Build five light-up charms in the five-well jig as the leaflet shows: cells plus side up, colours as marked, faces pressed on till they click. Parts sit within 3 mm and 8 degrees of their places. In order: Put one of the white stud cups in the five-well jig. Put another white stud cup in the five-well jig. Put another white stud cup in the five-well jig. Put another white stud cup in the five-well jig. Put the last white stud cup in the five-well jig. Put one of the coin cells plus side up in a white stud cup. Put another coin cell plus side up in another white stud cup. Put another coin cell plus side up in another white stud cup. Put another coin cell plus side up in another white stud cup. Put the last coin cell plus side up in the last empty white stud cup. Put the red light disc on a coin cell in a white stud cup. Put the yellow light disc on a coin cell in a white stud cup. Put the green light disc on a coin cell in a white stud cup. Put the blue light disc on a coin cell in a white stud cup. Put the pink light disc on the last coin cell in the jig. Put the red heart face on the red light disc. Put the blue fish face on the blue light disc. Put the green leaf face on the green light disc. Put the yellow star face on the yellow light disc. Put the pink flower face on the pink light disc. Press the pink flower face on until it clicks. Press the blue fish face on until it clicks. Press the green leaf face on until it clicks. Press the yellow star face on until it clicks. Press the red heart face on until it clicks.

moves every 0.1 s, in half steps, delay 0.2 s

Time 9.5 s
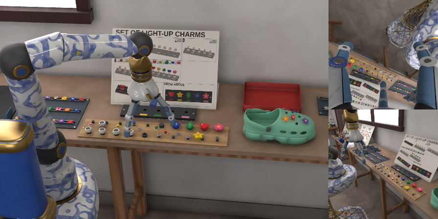C535 R470742577501600500401501516142t500418647i571541647m429541647e395671547

hold
B500496500
B501485500
B501472500
B501463499
B501460499
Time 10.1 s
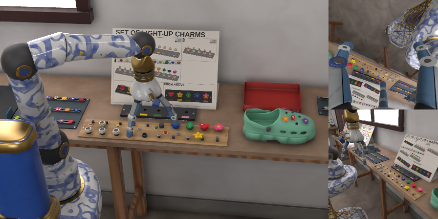C535 R474742577501600500401501516142t500418647i571541647m429541647e398671547

B502462500
B502470500
B501483500
hold
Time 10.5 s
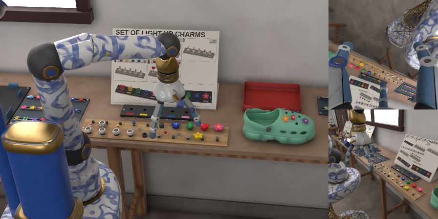C535 R491742575501600500401501516142t500418647i571541647m429541647e413671545

hold
hold
hold
hold
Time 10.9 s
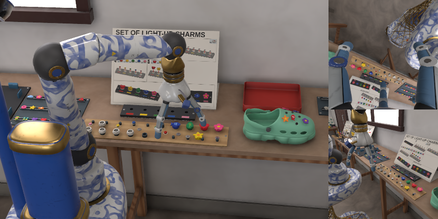C535 R493742575501600500401501516142t500418647i571541647m429541647e418671544

hold
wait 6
R499500501
R493504507t500506500i495497500m505497500
R484508515500498500500t500512500i490494500m510494500
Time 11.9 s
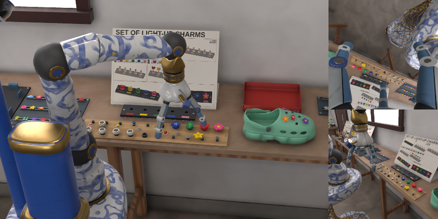C535 R493742575501600500401501516142t500418647i571541647m429541647e418671544

R473512524500496500500t500511500i490494500m510494500
R464516533500496500500t500509499i491495499m509495499
R455520543500494500500t500506500i491495500m509495500
R445524550500494500500t500505500i490495500m510495500
